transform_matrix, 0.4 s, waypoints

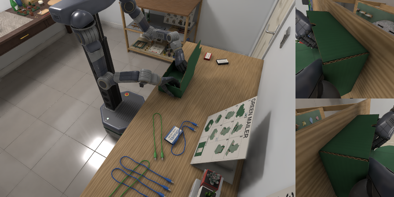R 582 -124 27, 74 -7 -67, 1 99 -10, 42, tips 15 18 124, 21 75 125, 4 75 125, -12 75 122, -27 77 110. L 580 110 29, 73 16 -67, -8 98 16, 43, tips 15 -19 124, 21 -77 125, 4 -76 125, -12 -76 122, -28 -78 109. Base. Camera 810 -815 848, -33 54 -77, 88 47 -5
right matrix: -0.677 0.006 0.736 0.582 -0.070 0.995 -0.073 -0.124 -0.732 -0.101 -0.673 0.027; gripper: 0.042; thumb: 0.015 0.018 0.124; index: 0.021 0.075 0.125; middle: 0.004 0.075 0.125; ring: -0.012 0.075 0.122; little: -0.027 0.077 0.110
left matrix: -0.683 -0.075 0.726 0.580 0.063 0.985 0.161 0.110 -0.728 0.156 -0.668 0.029; gripper: 0.043; thumb: 0.015 -0.019 0.124; index: 0.021 -0.077 0.125; middle: 0.004 -0.076 0.125; ring: -0.012 -0.076 0.122; little: -0.028 -0.078 0.109
base: 0.000 0.000 0.000

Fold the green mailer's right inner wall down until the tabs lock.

right matrix: -0.675 0.005 0.738 0.581 -0.066 0.996 -0.067 -0.125 -0.735 -0.093 -0.671 0.033
left matrix: -0.678 -0.070 0.731 0.579 0.060 0.987 0.150 0.111 -0.732 0.146 -0.665 0.036; gripper: 0.042; index: 0.021 -0.075 0.125; middle: 0.004 -0.075 0.125; little: -0.028 -0.079 0.109
